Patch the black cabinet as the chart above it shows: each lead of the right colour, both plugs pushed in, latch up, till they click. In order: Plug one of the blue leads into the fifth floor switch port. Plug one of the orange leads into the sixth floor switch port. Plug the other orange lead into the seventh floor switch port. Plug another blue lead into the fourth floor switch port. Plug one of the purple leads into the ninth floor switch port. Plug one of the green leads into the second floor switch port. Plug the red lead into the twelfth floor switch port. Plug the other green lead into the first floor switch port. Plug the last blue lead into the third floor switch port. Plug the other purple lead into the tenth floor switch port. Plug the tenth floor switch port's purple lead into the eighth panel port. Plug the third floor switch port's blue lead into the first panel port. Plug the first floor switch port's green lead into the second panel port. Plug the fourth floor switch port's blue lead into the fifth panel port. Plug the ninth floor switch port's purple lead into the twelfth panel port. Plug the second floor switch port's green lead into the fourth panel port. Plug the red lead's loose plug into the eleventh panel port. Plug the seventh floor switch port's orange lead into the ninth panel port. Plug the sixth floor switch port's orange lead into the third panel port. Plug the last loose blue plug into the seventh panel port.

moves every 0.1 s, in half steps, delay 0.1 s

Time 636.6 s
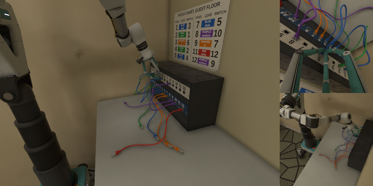C524 R522563448538591518458500591001t500486698i504500699m498499699e471458355

Rt500533485i457477472m541479473
Ri456477471m542478472
Rt500535484i455476470m543477471
Ri454476469m544477470
Rt500487500i502503500m497504501
Rt500489499
Rt500490498
Rt500489500
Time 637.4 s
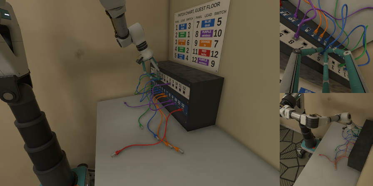C524 R522563448538591518457500590009t500478698i506502700m495501699e471458355

Rt500494502
Rt500498502i499500500
hold
Rt500502501
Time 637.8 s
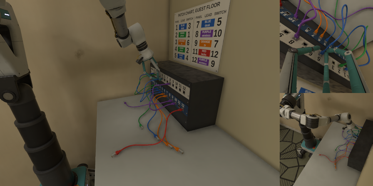C524 R522563448538591518457500590016t500470699i506503700m494503700e471458355

hold
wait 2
R484480500
R468462498500498500500
R450450499500490502500
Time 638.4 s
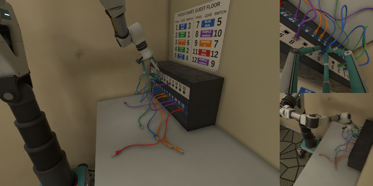C524 R520561448538591518457500590015t500471700i506503700m494503700e471456354

R437456500499478504500e495462473
R439474506497466504500
R442492511497458506500
R446504515497454506500
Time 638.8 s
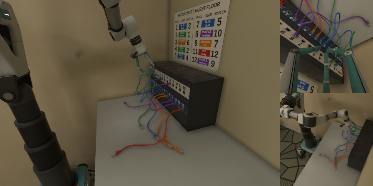C524 R510556448533591523443500582015t500471700i506503700m494503700e470450350

R448508515497452506500
R447508517497450506500
R447510517497450506500e501502496
R447510517497452506500
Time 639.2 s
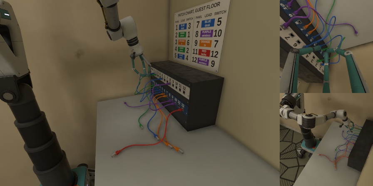C524 R502557451524593529424499565015t500471700i506503700m494503700e470451348

R449512518496452503500
R449512518496452503500
R447514517496452503500
R447514519496452503500
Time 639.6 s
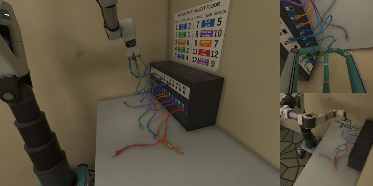C524 R493560454513594532409498541015t500471700i506503700m494503700e470451349

R447514519496452503500
R449512520494452503500
R449514520494452503500e501518524
R449516520494450501500e500520528
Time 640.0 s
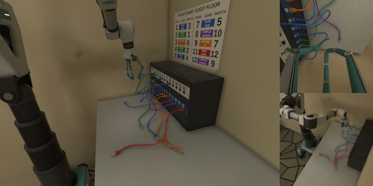C524 R482563457500595531401497510015t500471700i506503700m494503700e471455352

R447522521494450501500e500524530
R447534521494450501500e501538536
R447548521494452501500e501548540
R449568522494452499500e498556544
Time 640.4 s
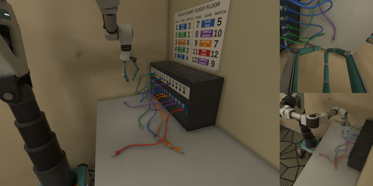C524 R473569460491596526402496481015t500471700i506503700m494503700e471460358

R447584521494452499500e495564552
R447596521494452499500e493572556
R447596521494454499500e488574557
R455584518496460497500e486564549
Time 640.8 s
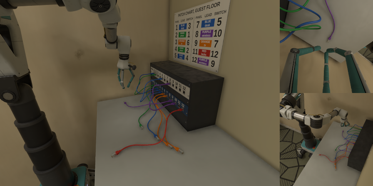C524 R464584463485597519411495455015t500471700i506503700m494503700e469471367

R464566513496470497500
R479536509498482498500
hold
hold
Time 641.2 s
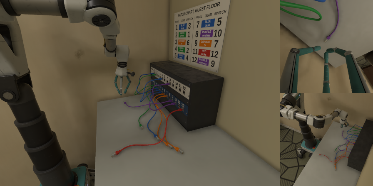C524 R460593464483597515418495443015t500471700i506503700m494503700e468478373

hold
hold
hold
R505512491500496500500
R513526481500494500500
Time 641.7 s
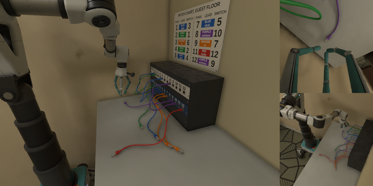C524 R460593464483597515418495443015t500471700i506503700m494503700e468478372

R518544472500492500500
R520550470500492500500
R513550476500492500500e499532490
R508542485
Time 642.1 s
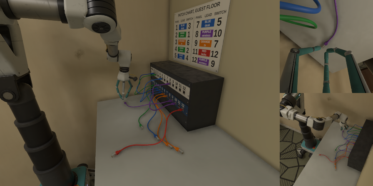C524 R463600460482597515421495439015t500471700i506503700m494503700e468482370

R501528494
hold
hold
R498498502500500500500
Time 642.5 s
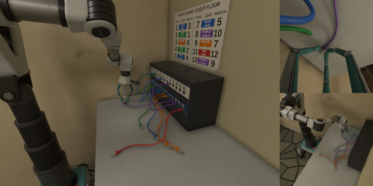C524 R464605458482597515422495438015t500471700i506503700m494503700e468486370

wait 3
R498506500
R496514499
R496518499498500500500
R496518501
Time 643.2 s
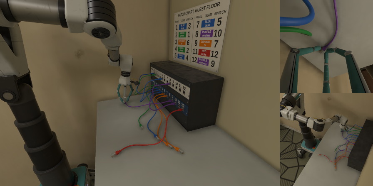C524 R464606458482597515422495438015t500471700i506503700m494503700e468487370

hold
hold
Rt500498500
Rt500497500
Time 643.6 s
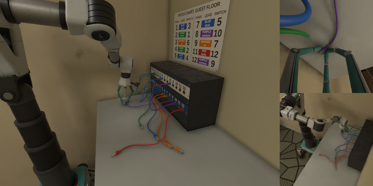C524 R464608458482597514422495438015t500472699i506503700m494503700e467488371

hold
Rt500496501
Rt500504501i496498500m504498500
hold
Rt500505500
R496504499t500506500
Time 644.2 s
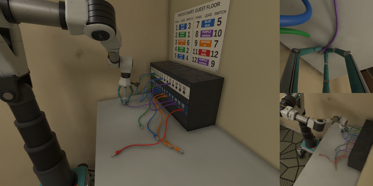C524 R464608459482597514422495438012t500474700i505502700m495502701e467488371

Rt500506500
Rt500501499i496499498m505498498
Rt500505498i489494495m511495495
Rt500511496i483491492m518491491
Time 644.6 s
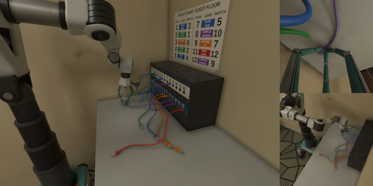C524 R464608458482597514422495438009t500477699i505502700m495501700e467488371

Rt500515496i480489491m521489490
hold
hold
R496496501
R498486500500502500500
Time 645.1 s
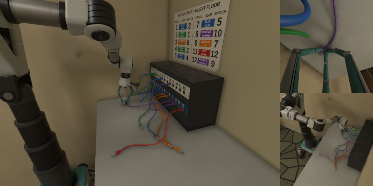C524 R464608458482597514422494438007t500479698i504501699m496500700e467488371

R499466496
R504448486502508500500t500508498i486493494m515493494e514458472
R511446459506518503500
R521458430507532505500
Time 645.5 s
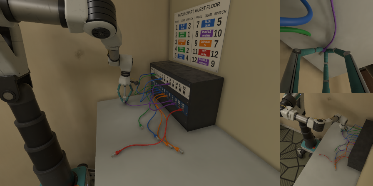C524 R464604458482597515421495439007t500479699i504501700m496500700e468485369

R526468409511540508500e526466378
R529472399513544508500e520470365
R527472399513546508500e512472364
R525470400513546506500e502474361
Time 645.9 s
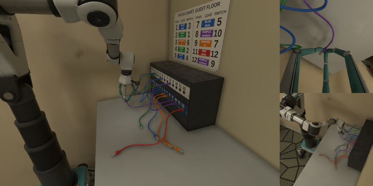C524 R469598445483596524410495456007t500479699i504501700m496500700e473478351

R525458400513546506500e493474356
R527444401516546504500e484472349
R527428403516546504500e469484339
R529416405516546502500e455496333
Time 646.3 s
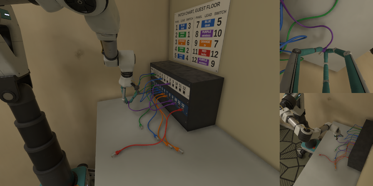C524 R474591428488593536402494482007t500479699i504501700m496500700e473473326

R531414405516546502500
R535416406514546500500
R538424410514546498500
R542436413514546498500
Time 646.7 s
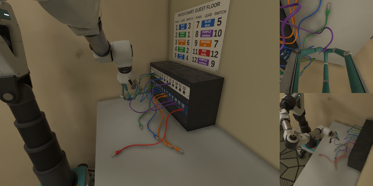C524 R482575410500588547401494512007t500479699i504501700m496500700e461472293

R543450417515544496500
R547462419515544496500
R551468422515546494500
R556468427513546494500
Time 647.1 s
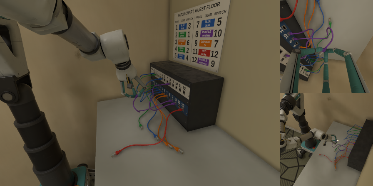C524 R491567396515584553407493537007t500479699i504501700m496500700e449474276

R561464433513546494500
R570462443511546493500
R585470465509544493500
R598482489507540493500e514508514
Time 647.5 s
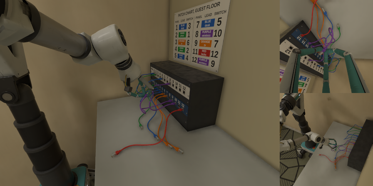C524 R504561385533579552421493561007t500479699i504501700m496500700e442477268

R607496512503536496500
R608506526500530498500
R599512533500524498500
R585518529500516498500
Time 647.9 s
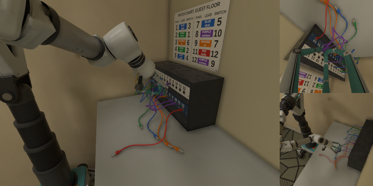C524 R521560385543577547433493574007t500479699i504501700m496500700e448478274

R570522523500510498500
R554520517
R531514510
R513506506
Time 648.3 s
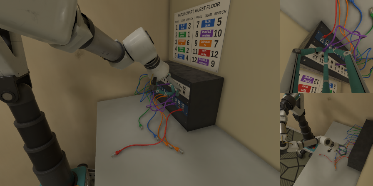C524 R535564390547577543439493579007t500479699i504501700m496500700e456481284

hold
hold
hold
R501496506488500500500
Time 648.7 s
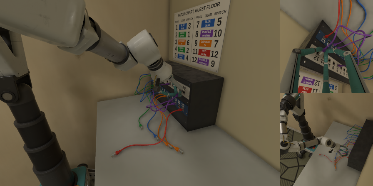C524 R536565390547577543439493579007t500479699i504501700m496500700e456481285

R507496509480500501500e526474536
R509496509480500501500
R509500505
R504504497
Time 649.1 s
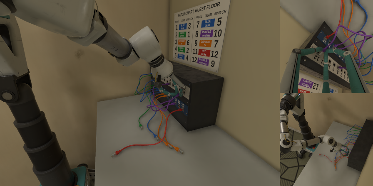C524 R538565391547581536439500579007t500479699i504501700m496500700e459478289

R503506494
R503504494
R500502498
hold
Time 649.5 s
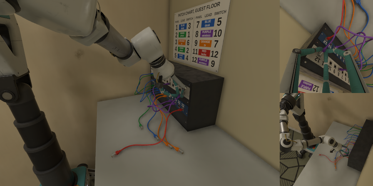C524 R539566390546581535439500579007t500479699i504501700m496501700e460478290

hold
R499494504495506509500
R503492506491512519500
R505488511488516527500
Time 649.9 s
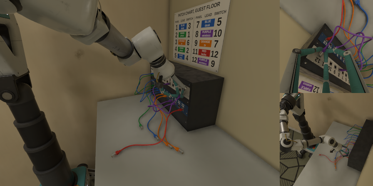C524 R539566389544584533441499581007t500479699i505501700m497501700e461476292

R504488513488516529500t500509498i484492493m515492493
R502488512493518521500t500511497i482491492m517491492
R500492512498522512500t500512497i480490491m519490491
R500490512503524504500t500513496i479490490m519490490
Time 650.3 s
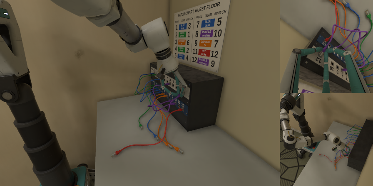C524 R539565391535590524451496587007t500479699i505501700m497501700e465472300

R503486510504524503500
R502486512502518500500
R504488513498512498500
R505490511497508496500e504496513
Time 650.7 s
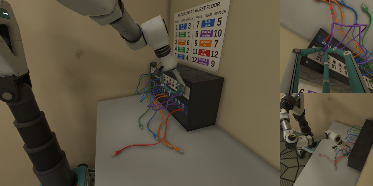C524 R539564391536591522460494592006t500479698i505501700m498500699e465472301

R505492509499506494500e503498508
R505492509501506492500e502502500
R505494507501506492500e500500498
hold
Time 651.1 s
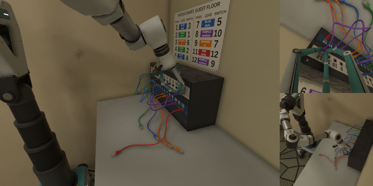C524 R541563392540590519465496594006t500479698i505501700m497500699e466471303

hold
R501494504
hold
hold
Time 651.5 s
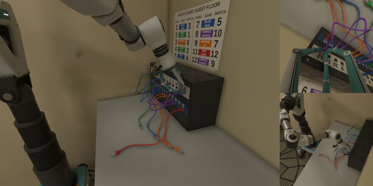C524 R541563392541589519466496594006t500479698i505501700m497500699e466471303

Rt500495500i501502500m497503500
Rt500495499
hold
Rt500494500
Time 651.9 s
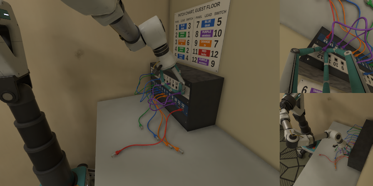C524 R541563392541589519465496594012t500475698i506503700m495502699e466471303

Rm498502501
Rt500497501m497502501
hold
Rm497502501
Rm496501501
hold
Rm496500501
hold
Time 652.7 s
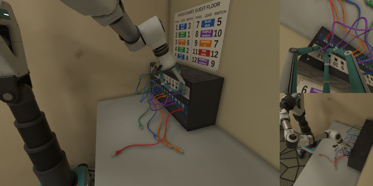C524 R541563392542589519465496594016t500470699i506503700m495503699e466471303

Rm497499500
hold
R494498501500498502500t500503501i496498500m504498500
R486498498496494501500
R477500493494490503500t500504501
R471500488492486503500t500505500m503499499
R473500488492488503500t500505500
